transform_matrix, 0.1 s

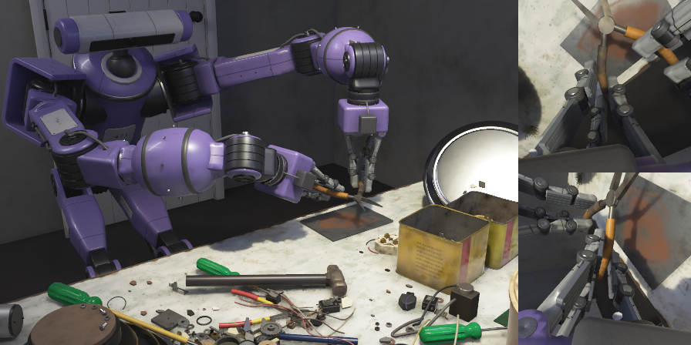R 739 213 70, -18 85 -49, 10 -48 -87, 12. L 752 300 80, 0 0 -100, -50 -86 0, 9. Camera 1598 -475 505, -80 50 -34, 53 85 -2
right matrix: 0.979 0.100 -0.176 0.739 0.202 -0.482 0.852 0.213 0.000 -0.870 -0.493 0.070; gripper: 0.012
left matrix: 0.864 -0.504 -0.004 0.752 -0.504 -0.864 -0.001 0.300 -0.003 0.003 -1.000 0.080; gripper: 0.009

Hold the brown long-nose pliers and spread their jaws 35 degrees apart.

right matrix: 0.981 0.092 -0.170 0.739 0.194 -0.490 0.850 0.213 -0.005 -0.867 -0.499 0.070; gripper: 0.040
left matrix: 0.866 -0.501 0.002 0.752 -0.501 -0.866 -0.002 0.301 0.002 0.001 -1.000 0.081; gripper: 0.000
